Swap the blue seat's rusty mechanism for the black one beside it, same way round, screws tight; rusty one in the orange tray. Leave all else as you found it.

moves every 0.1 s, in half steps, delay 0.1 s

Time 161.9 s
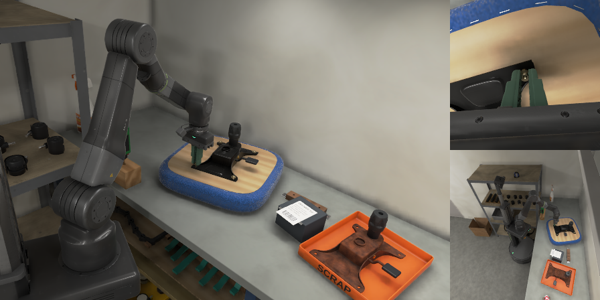C528 R492675540500600500419500558010e447555486

hold
hold
R500502497
R500504497502500499505
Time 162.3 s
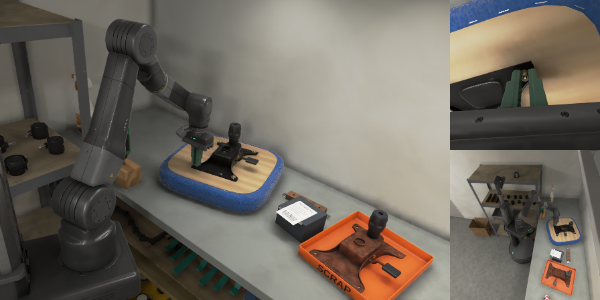C528 R491675540500600500419500558010e447556486

hold
hold
hold
hold
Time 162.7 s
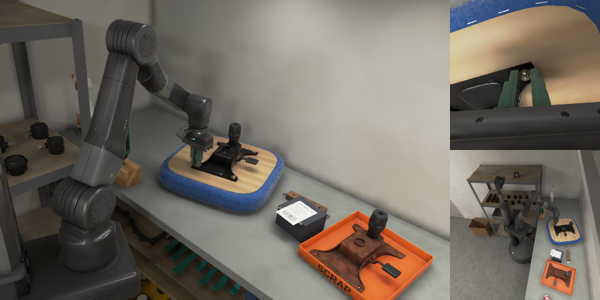C528 R492676540500600500419500558015e447556486

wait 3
R497492497
R496484495500498500540
R488474495502494499540
R477464491503488497540
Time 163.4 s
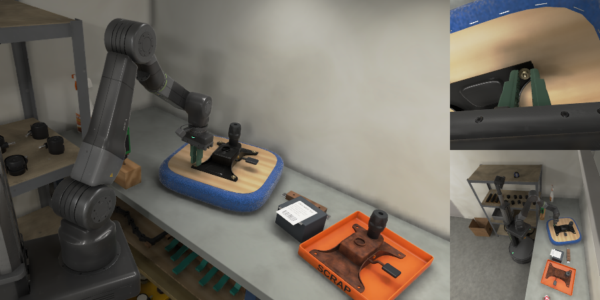C528 R491674539500600500418500557015e447555485

R461456485506478498540
R449454483507472496540
R442452481507468496529
R438454479507464496500
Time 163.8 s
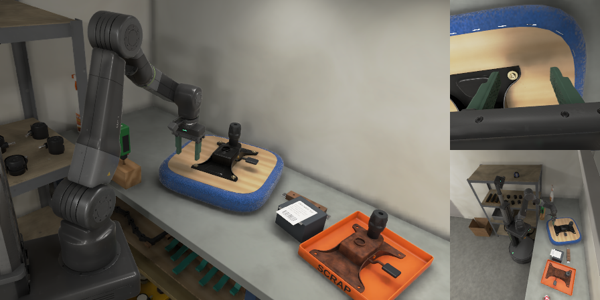C528 R482665537502600505409500543077e440550476

R437454478509464498500
R436454480510464499500
R436456480510464499500
R436456480510466499500
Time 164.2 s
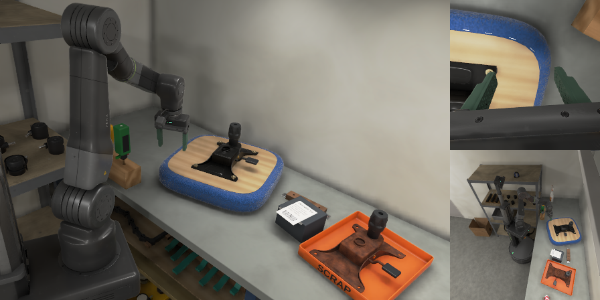C528 R468655533502599512401500516078e431545461

R436454480510466499500
R436454480508464501500
R436456480510464502500
R435458479510464502500
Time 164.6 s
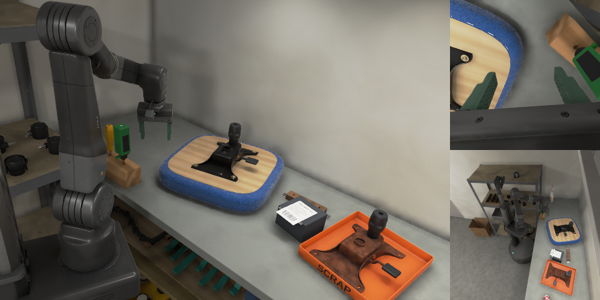C528 R452644528497598521401500486078e425542440

R435460479510464502500
R436466480508466504500
R440476482508468506500
R449484486507472505500
